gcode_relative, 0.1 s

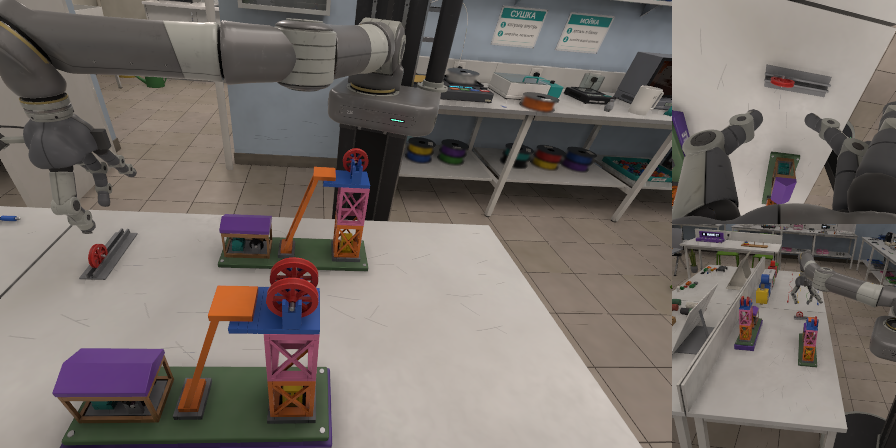R 648 -392 143, -2 1 -100, -89 -45 1, 58, tips 0 -42 176, 30 124 157, 0 39 178, -30 122 159. Camera 1021 162 521, -79 -19 -59, -29 95 8

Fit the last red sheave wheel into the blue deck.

G91 G1 X3.5 Y-6.8 Z-16.0 A0.2 B0.0 C-2.2 S58.2
